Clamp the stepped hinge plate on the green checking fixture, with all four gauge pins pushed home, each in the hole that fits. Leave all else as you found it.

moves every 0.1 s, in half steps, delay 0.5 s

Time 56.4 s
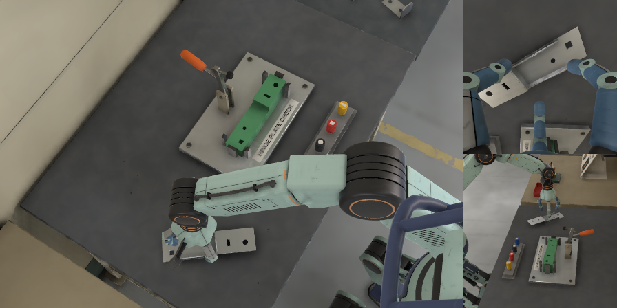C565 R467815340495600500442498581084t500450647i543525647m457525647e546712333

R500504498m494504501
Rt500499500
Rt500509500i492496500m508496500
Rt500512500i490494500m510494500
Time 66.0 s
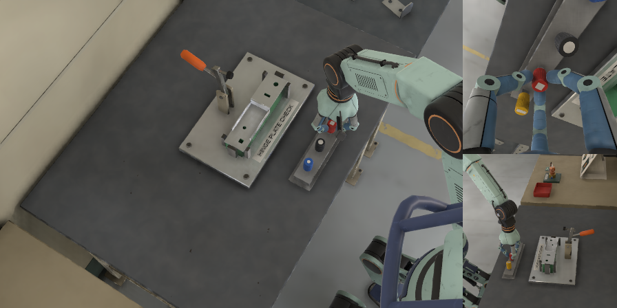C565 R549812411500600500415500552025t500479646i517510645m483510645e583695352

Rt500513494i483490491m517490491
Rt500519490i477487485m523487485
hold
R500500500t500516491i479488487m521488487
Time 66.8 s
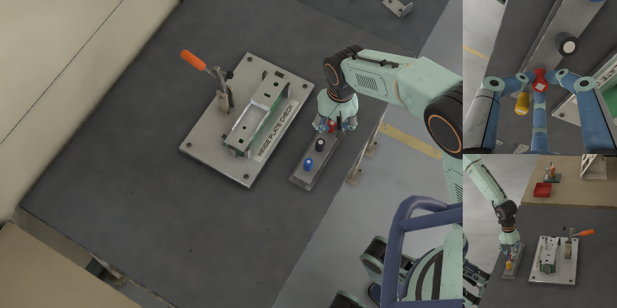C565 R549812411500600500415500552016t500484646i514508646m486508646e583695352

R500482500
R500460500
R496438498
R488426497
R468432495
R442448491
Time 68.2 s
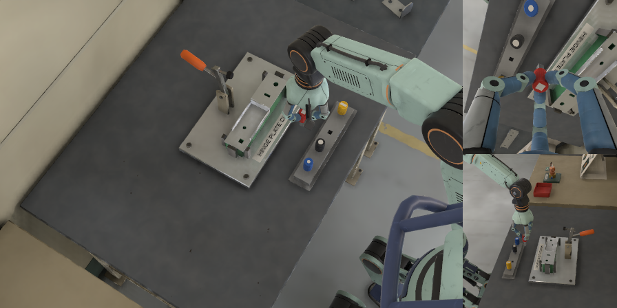C565 R523792408500600500415500552016t500485646i514508646m486508646e578695349

R456522494
R478526497
R492516500
hold
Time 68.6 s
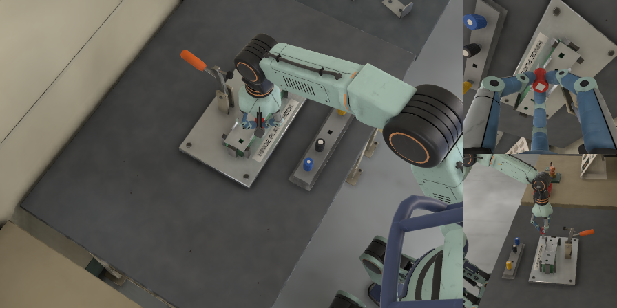C565 R499793404501600500415501552016t500485645i514508646m486508646e565704353

hold
R500500500
R500504500
R502508498502498502500
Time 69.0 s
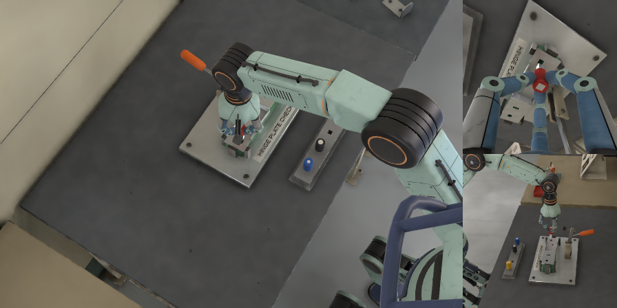C565 R493797403500600500415500553016t500485645i514508646m486508646e560708355

R502510498502496502500
R502510498500498502500
R500510500
R500510500
R500510500
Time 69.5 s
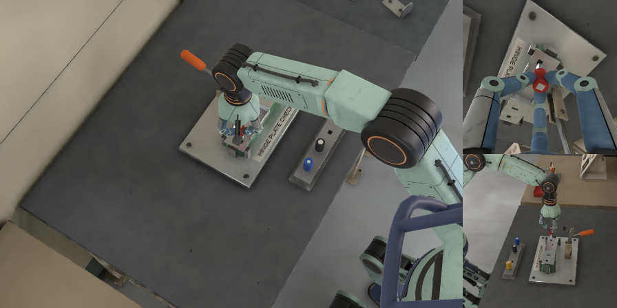C565 R493798403500600500415500553016t500485645i514508646m486508646e560708354

R500510500
R500512500
R500512500
R500510500
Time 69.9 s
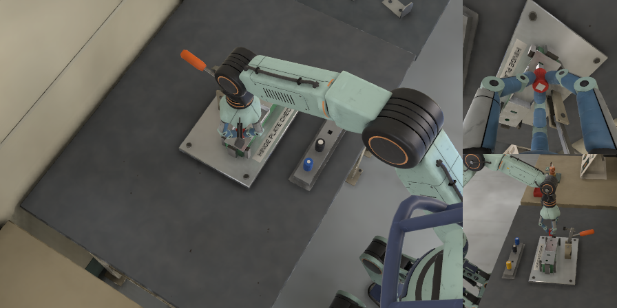C565 R493800403499600500414499552016t500485645i514508646m486508646e560708355

R500510500
R500512500
R500512500
R500510500
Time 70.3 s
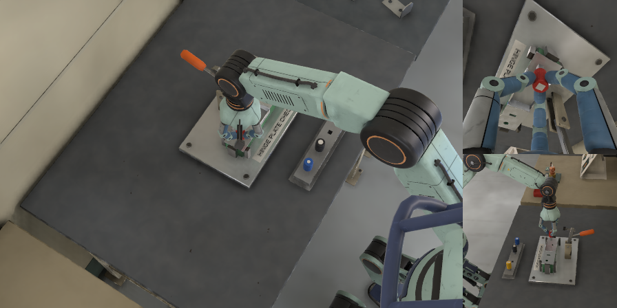C565 R493803403499600500414499552016t500485645i514508646m486508645e560708355

R500510500
R500510500
R500510500
R500510498
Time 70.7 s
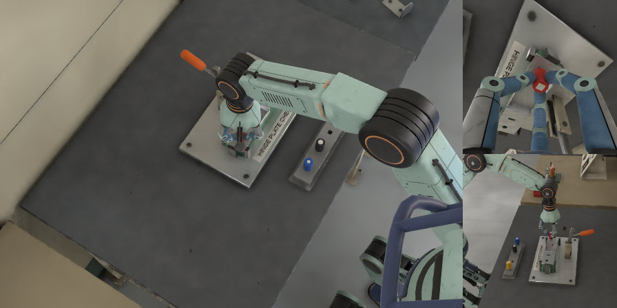C565 R493805403499600500414499552016t500485645i514508646m486508645e559709355

R502508498
R502506500m522489486
R500506500
hold
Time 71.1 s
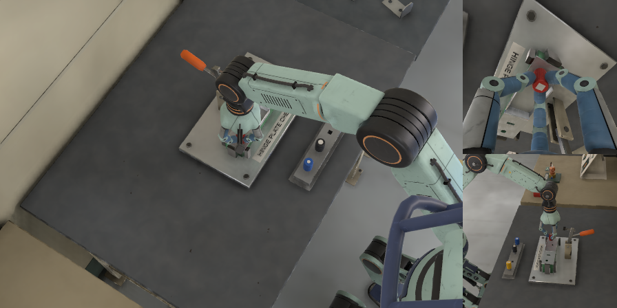C565 R493808403499600500414499552016t500485645i514508646m486508645e559710356

hold
Rt500508496i489493494m511494494
R500504500t500501500i499500500m501500500
Rt500498500i502501500m498501500
Rt500496500i503502500m497502500
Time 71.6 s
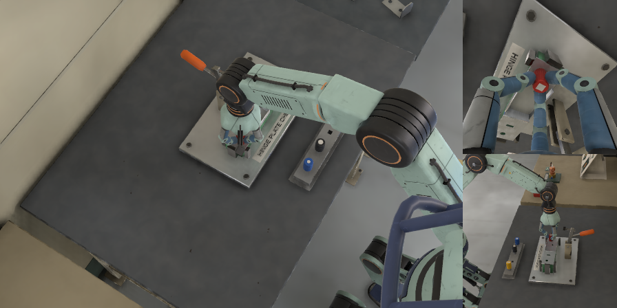C565 R493808403498600501414498552017t500484645i515509646m486508646e559710356

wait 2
R500484500t500496500i503502500m496502500
R502468498t500495501i504502501m496502501
R508456496m496502501
R518456493
R541472484t500499500
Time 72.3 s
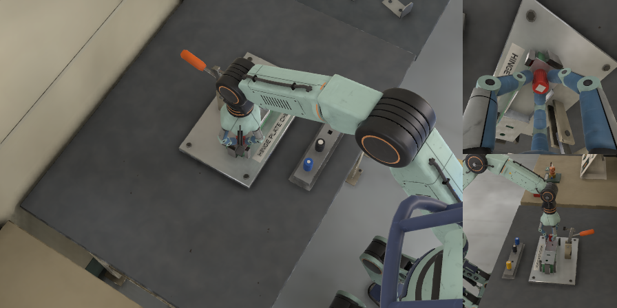C565 R493809403499600500414499552024t500480645i518511646m483510646e558710356

R563490475500504498500t500499500i501500500
R584498468498506498500
R598500462498506498500
R602502461500506498500
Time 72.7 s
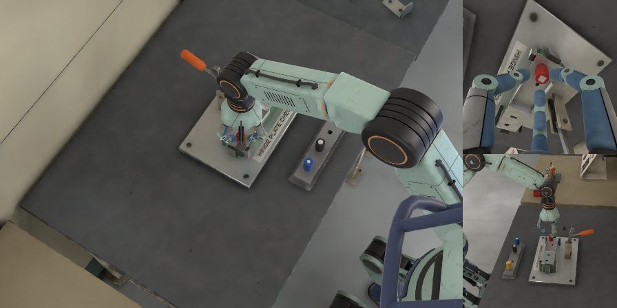C565 R495800402498600501414498552033t500476646i521512647m479512646e562706354

R598504462500506498500
R584512466
R565518475498502498500
R539524484498502498500
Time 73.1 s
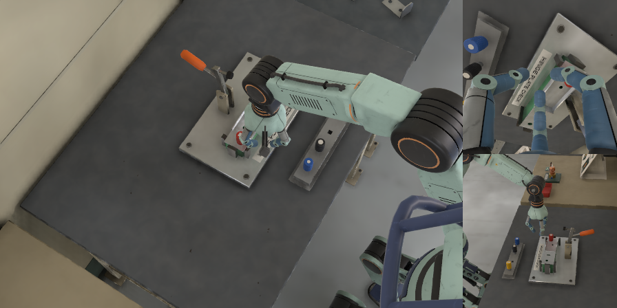C565 R512799395499600500416499555034t500475646i522512647m479512647e574696347

R516524493
R506516498
hold
hold
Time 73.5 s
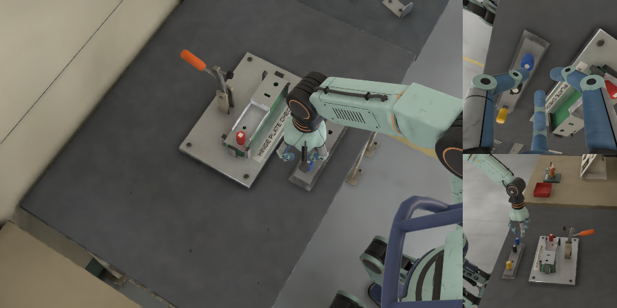C565 R531802387499600500418499557034t500475646i522512647m479512647e585690339

hold
R498514500500502498500
R496528500i499500500
R496530502t500505498i493496497m507496497
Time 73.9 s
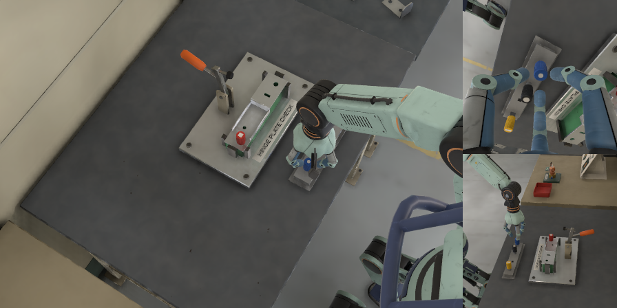C565 R533805386500600500418500558034t500475646i522512647m479512647e585690339

R498526502t500503500i498499500m502499500
R500516500t500506498i492495497m508495497
Rt500500501i501501501m498501501
Rt500504499i494497498m506497498
Rt500501502i499499502m501500502
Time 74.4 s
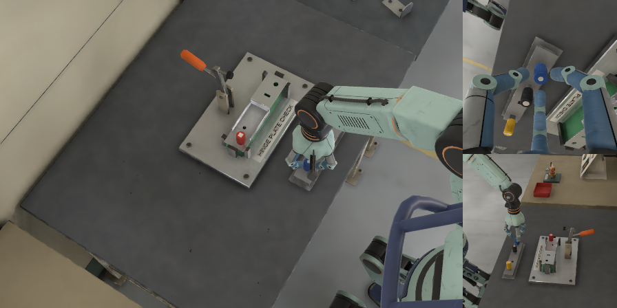C565 R533809386501600500419501558034t500475646i521512647m479512646e582691342

Rt500502501
Rt500501500i499499500m501499500
Rt500508495i489494493m511493493
Rt500515492i481489487m519489487
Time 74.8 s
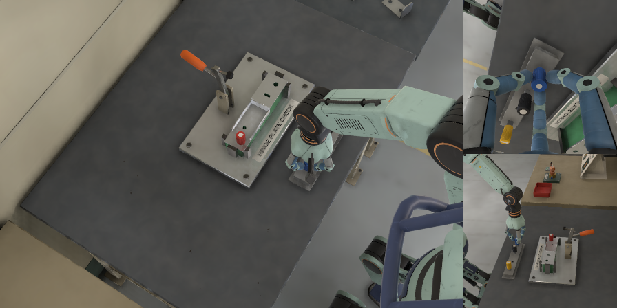C565 R533812386501600500419501558023t500479645i516510645m483510645e581692342

Rt500516491i480489486m520488486
Ri481489488m519489488
Rt500515492
R500500500
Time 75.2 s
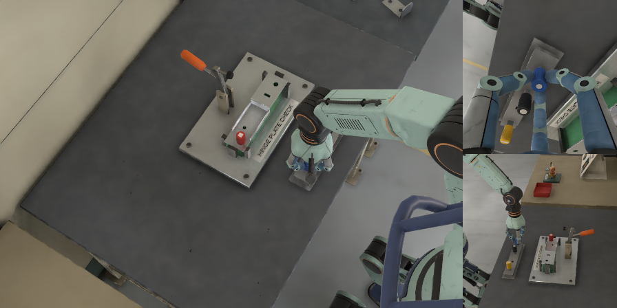C565 R533812386501600500419501558020t500481646i515509646m485509646e581692342

Rm518489488
hold
R500496500
R500482500
R500462500
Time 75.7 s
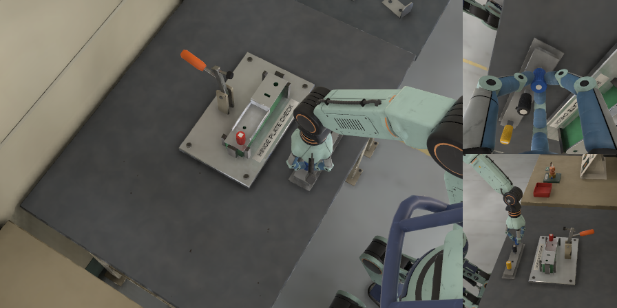C565 R533812386501600500419501558016t500483645i513508644m487508644e581692342

R498438502
R490424508
R469430521
R446448536500502500500
R424474553
R407492564
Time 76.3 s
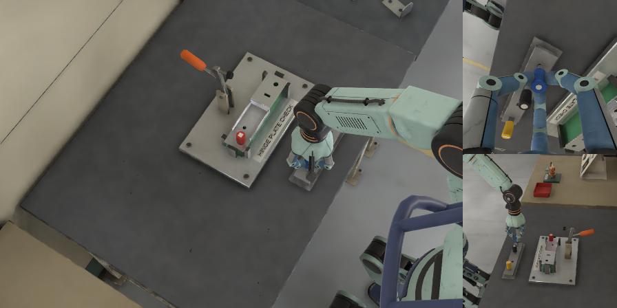C565 R533806386500600500419500558016t500483645i513508644m487508644e585690339

R399500567
R401502566
R417508556
R436514543
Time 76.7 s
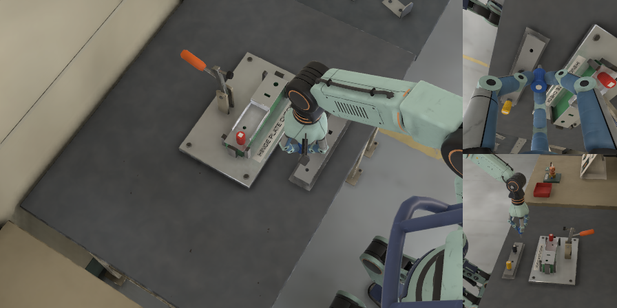C565 R524792392500600500419500559016t500483645i513508644m487508644e581692342

R459522528
R477526515
R492516506
hold
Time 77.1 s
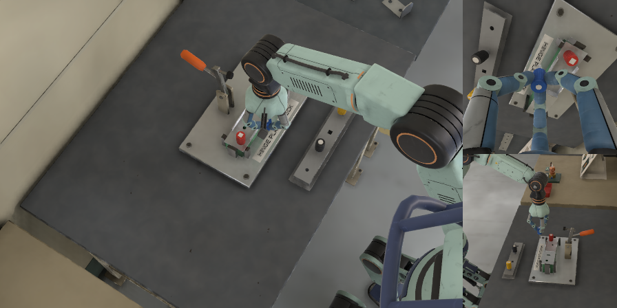C565 R503792407501600499419501559016t500483645i513508644m487508644e565705355

R502500498502500502500
hold
R500500500
hold
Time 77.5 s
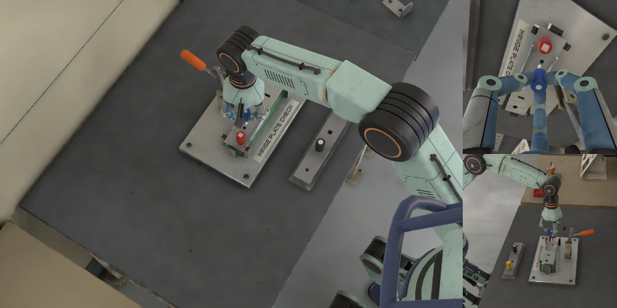C565 R495797412501600500419501559016t500483645i513508644m487508644e560711359

R498504500
R498508500498500498500
R498510500498500496500
R496512500498500496500
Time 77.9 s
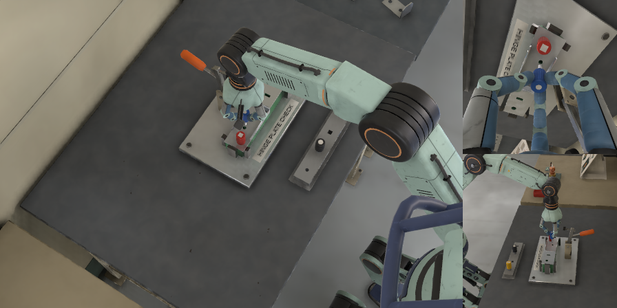C565 R495797412500600501419500559016t500483645i513508644m487508644e560710359

R496510498
R498510500
R500512500t500514493i481490488m518488488
R500512500
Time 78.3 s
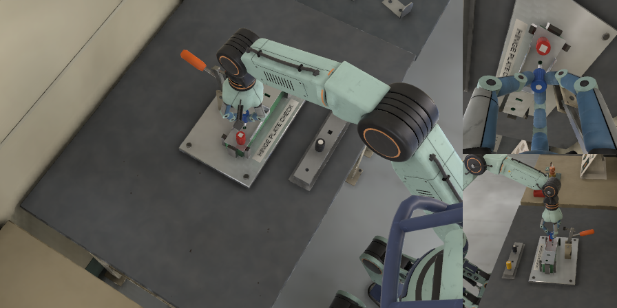C565 R495798412501600500419501559016t500483645i513508644m487508644e559712359

R500510500
R500510500
R500512500
R500512500
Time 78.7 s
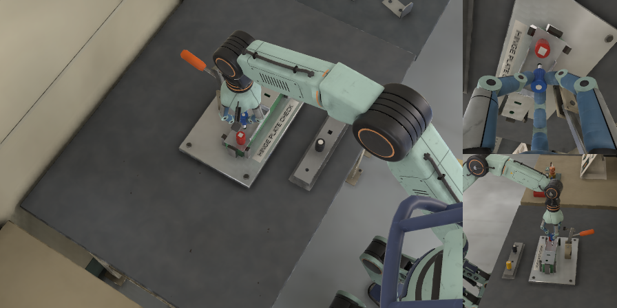C565 R494801412502600499419502559016t500483645i513508644m487508644e558713360

R500510500
R500510500
R500512500
R500512500
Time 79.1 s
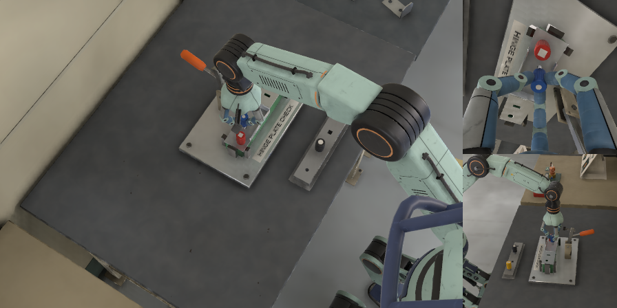C565 R494803412502600499419502559016t500483645i513508644m487508644e557714361

R500510500
R500510500
R500512500
R500510500
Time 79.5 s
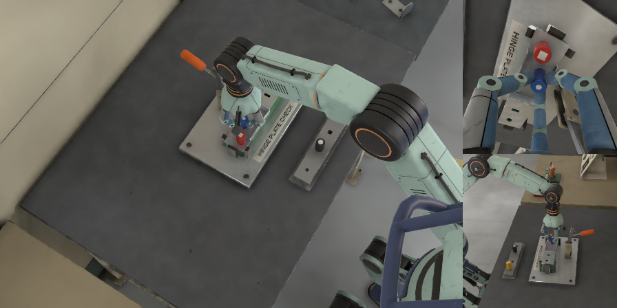C565 R494806412502600499419502559016t500483645i513508644m487508644e557714361

hold
R500506500
hold
hold
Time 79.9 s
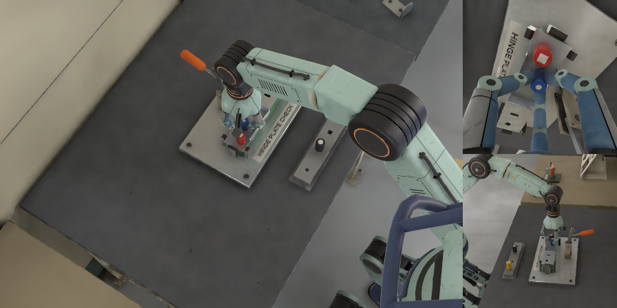C565 R494808412502600499419502559016t500483645i513508644m487508644e556715361

Rt500507497i490495495m509494495
R500504500t500499500i499500500m501500500
Rt500498500i502501500m498501500
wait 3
R500482500t500498500i502501500m498501500
R502464498t500497500
R510456496500498500500t500498500
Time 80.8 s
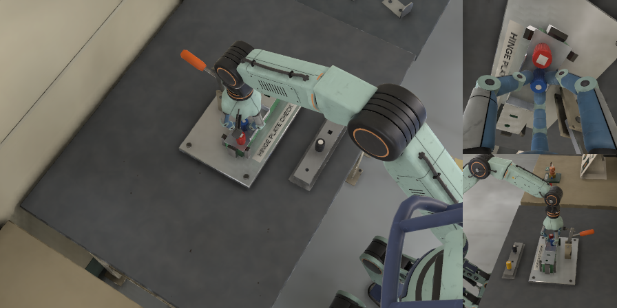C565 R494809412502600499419502559020t500480645i515509645m485509645e556715361

R524456493500496500500t500499501i503502501m497502501
R551472486500492500500t500498501i504502501m496502501
R575490479500488500500i504502502m496502502
R595500474500486500500t500498501
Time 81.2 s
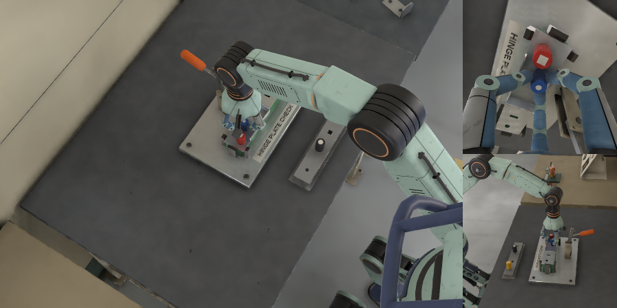C565 R494806412502600499419502559023t500479645i516509644m484509644e557714361

R609502471500484500500i502501501m498501501
R613500471500482500500
R612502469498482500500t500499500
R595510474498484500500
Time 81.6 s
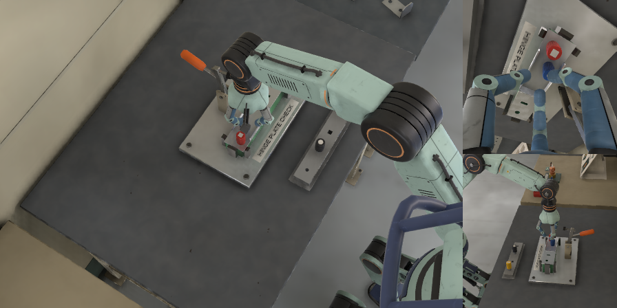C565 R503799410502600500417502555030t500477646i519511645m480511645e565705356

R573516481500488500500
R547524488
R522526493500498498500
R506518498
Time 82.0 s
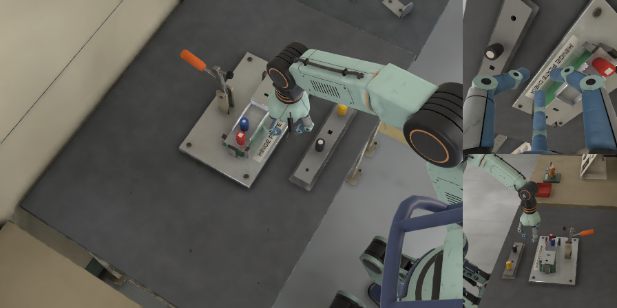C565 R526799403501600500410500544034t500475647i521512647m478512646e580693346

hold
hold
hold
R500512500
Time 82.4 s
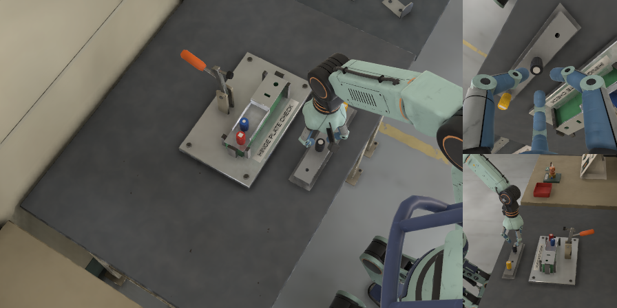C565 R540804399500600500407500538035t500474647i521512647m478512647e585691343

R500526500500498502500t500501500
R498530502t500505498i493496497m507496497
R500528500500500500500t500503500i498499500m502499500
R500518500t500506498i492495497m508496497
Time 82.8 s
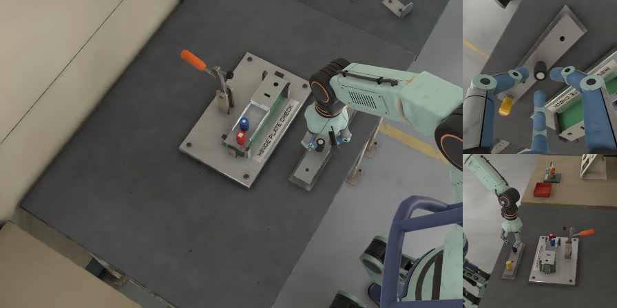C565 R541805399501600500407501537035t500474647i522512647m478512647e584691344

Rt500500501i502501501m499501501
Rt500504499i494497498m506497498
Rt500502501i499500502m501500502
Rt500503501m501499502
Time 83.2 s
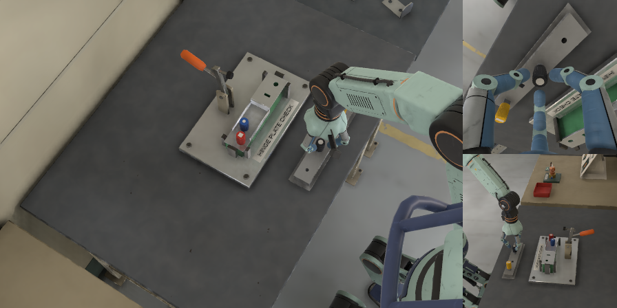C565 R541811399500600500407500537027t500478646i518510645m482510645e582693346

Rt500501500i500499500m500499500
Rt500507496i490493493m510494494
Rt500514492i481489487m518489488
Rt500516491i480488486m520489487
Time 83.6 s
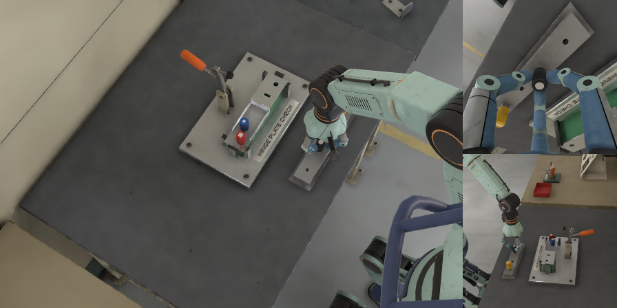C565 R541812399500600500407500537020t500481646i515509645m485509645e582693347

Rt500515492i481489488m519490488
hold
Rm518490489
hold
